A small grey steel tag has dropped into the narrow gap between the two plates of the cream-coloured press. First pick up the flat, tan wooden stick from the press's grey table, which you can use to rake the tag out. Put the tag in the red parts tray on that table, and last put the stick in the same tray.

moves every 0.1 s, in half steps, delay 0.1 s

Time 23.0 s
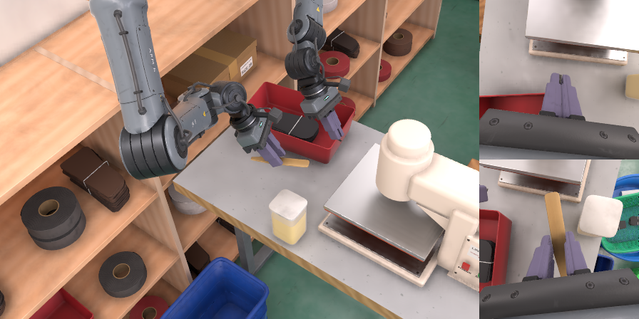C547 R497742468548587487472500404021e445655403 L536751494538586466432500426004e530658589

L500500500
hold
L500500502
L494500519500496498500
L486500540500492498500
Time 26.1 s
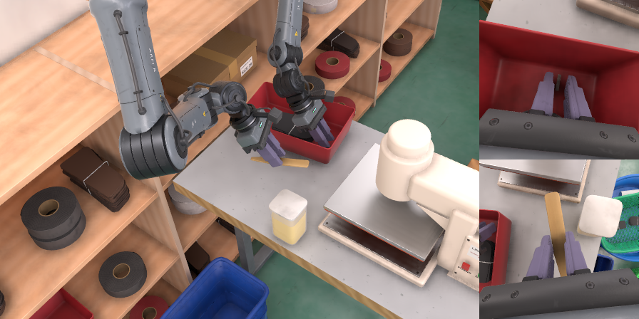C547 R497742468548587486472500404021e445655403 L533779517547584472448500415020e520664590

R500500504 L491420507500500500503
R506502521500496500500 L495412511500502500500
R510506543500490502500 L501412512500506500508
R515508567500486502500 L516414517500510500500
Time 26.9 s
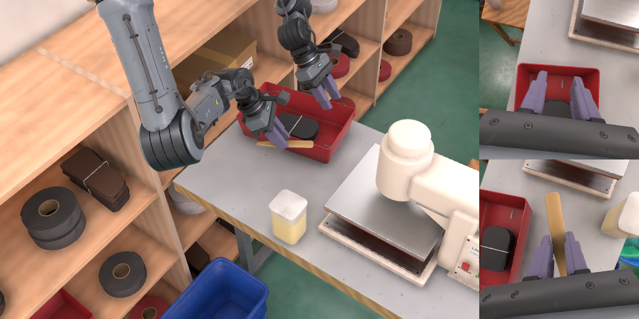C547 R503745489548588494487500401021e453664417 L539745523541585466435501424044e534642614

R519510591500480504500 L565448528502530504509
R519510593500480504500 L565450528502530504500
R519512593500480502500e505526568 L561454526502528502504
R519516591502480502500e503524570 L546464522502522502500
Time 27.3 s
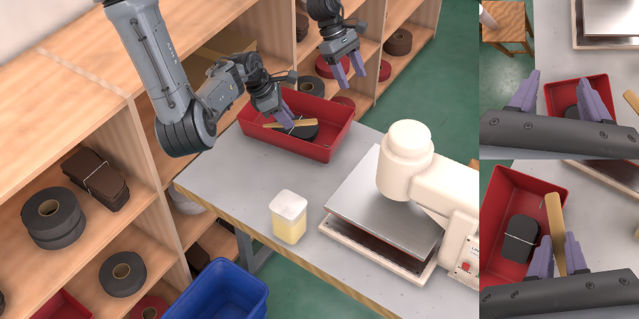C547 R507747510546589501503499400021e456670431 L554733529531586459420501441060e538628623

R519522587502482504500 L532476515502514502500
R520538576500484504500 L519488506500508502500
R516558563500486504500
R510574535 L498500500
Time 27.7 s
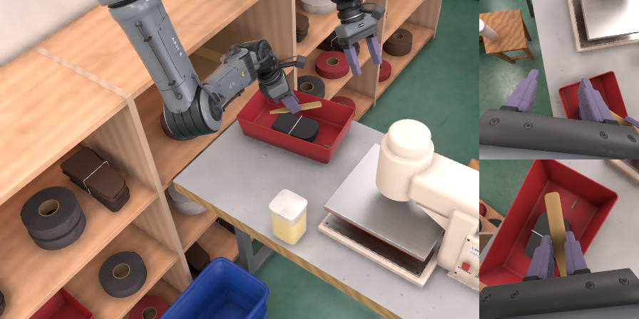C547 R512753526543590506515500401021e457673444 L560728532526587457414500449060e539624624

R507582511500498502500
R504574502
R502556500
R500540500
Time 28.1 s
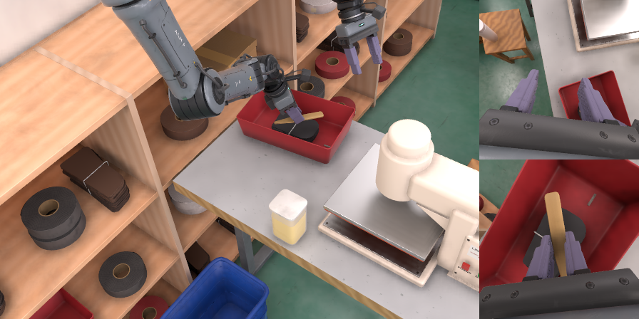C547 R514770531541591508518500402021e458674457 L560728532526587457414500449060e539623624

R500528500
hold
R500502498
hold
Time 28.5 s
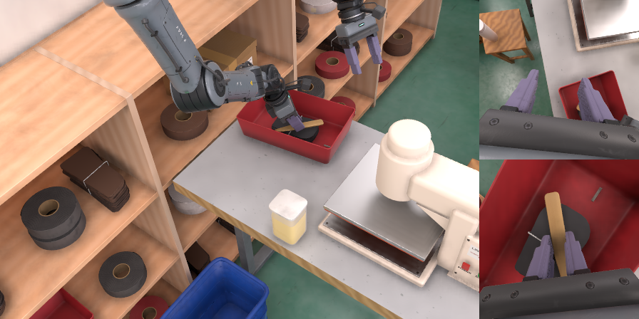C547 R514776531541591508518500402021e458674461 L560728532526587457414500449060e539623624

hold
R502500502500500500515
hold
hold
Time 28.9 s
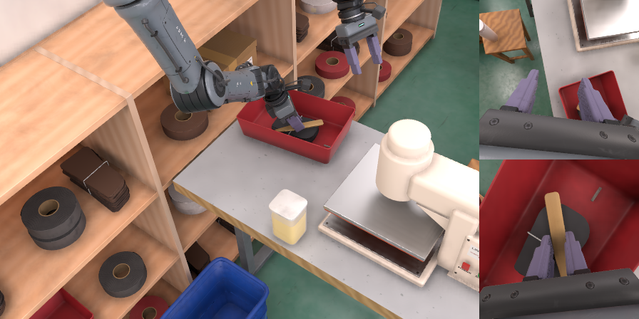C547 R514776531541591508518500402021e458674461 L560728532526587457414500449060e539623624

hold
hold
hold
R498496500
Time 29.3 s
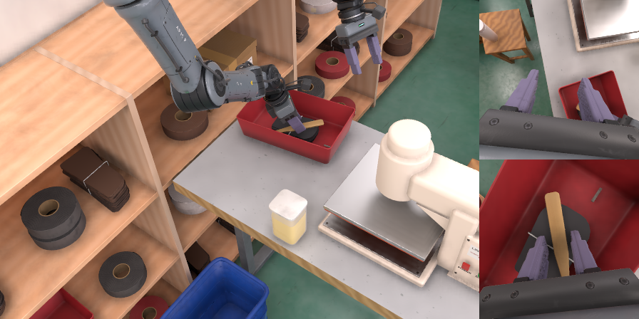C547 R514776531541591508518500402036e458674461 L560728532526587457414500449060e539623624

R496480498
R496462498e491502471
R494442497500500500503
R490426499500500500510
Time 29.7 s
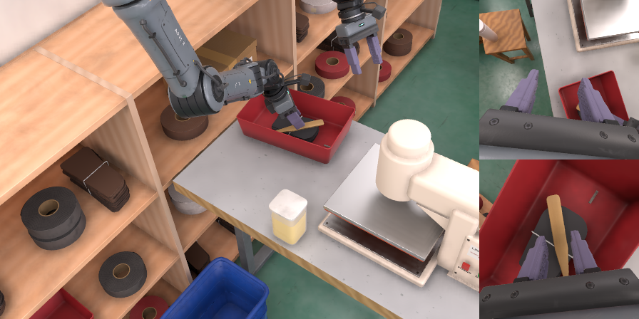C547 R513770531541591508518500402036e458674457 L560728532526587457414500449060e539623624

R492418497500500496500
R492418499501500492520
R492420499501500490500
R494424499501500490507
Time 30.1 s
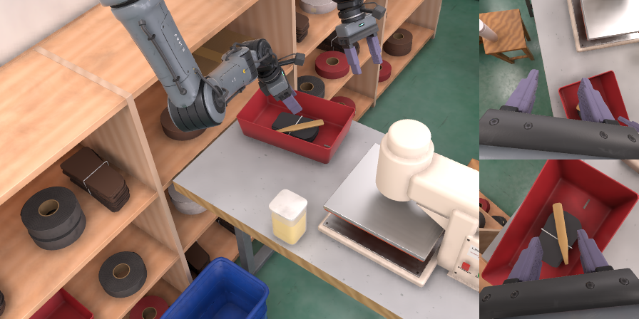C547 R511752531545589509518500402056e458673447 L560728532526587457414500449060e539623624

R496440498501500494500
R496460498502500496500e513492485
R498480500e506496495
R500494500e504498500
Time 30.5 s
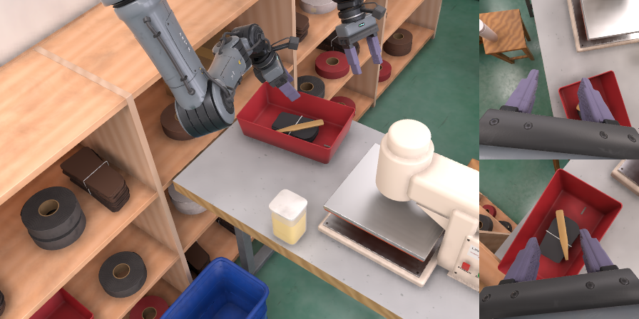C547 R510740530549587510518501402060e463670441 L560728532526587457414500449060e539623624

Re502500502
R500500500
hold
hold
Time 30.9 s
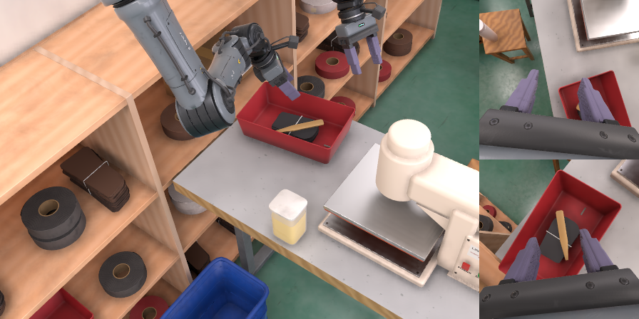C547 R510740530549587510518501402060e463670441 L560728532526587457414500449060e539623624

hold
hold
hold
hold
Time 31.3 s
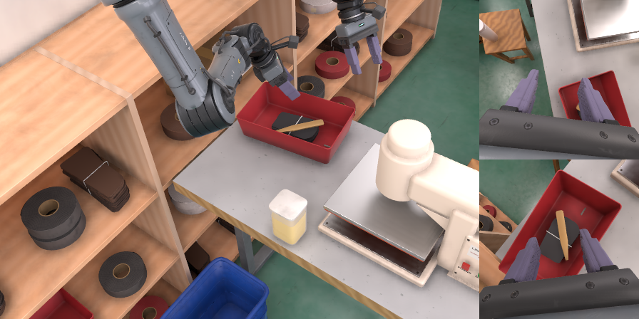C547 R510740530549587510518501402060e463670441 L560728532526587457414500449060e539623624

done
